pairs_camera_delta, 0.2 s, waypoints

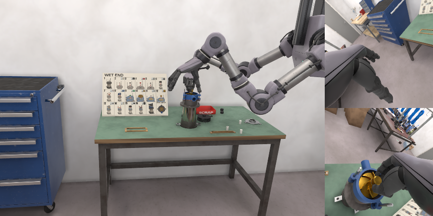R 195 -126 1725, -4 95 30, -56 23 -80, 22, tips 15 29 124, 22 67 125, 5 64 126, -11 40 66, -27 38 60. L 95 -81 1065, -4 95 30, 98 10 -17, 96, tips 15 12 123, 26 -105 124, 5 -106 125, -16 -106 122, -40 -102 103. Base. Camera 653, 4 -95 -30

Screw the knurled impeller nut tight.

R: position x=+1 y=+0 z=-1 rotation rx=-0.2 ry=+2.9 rz=+1.0 grip=-16 thumb thumb_x=+1 thumb_y=+5 thumb_z=-2 index index_x=-1 index_y=-6 index_z=-1 middle middle_x=+0 middle_y=-4 middle_z=-2 ring ring_x=+0 ring_y=+0 ring_z=-2 little little_x=+0 little_y=+0 little_z=-2 | L: position x=+1 y=+0 z=+0 rotation rx=+0.0 ry=+0.0 rz=-0.1 thumb thumb_x=+0 thumb_y=+0 thumb_z=+0 index index_x=+0 index_y=+0 index_z=+0 middle middle_x=+0 middle_y=+0 middle_z=+0 | base forward=+0 left=+0 turn_left=+0.0
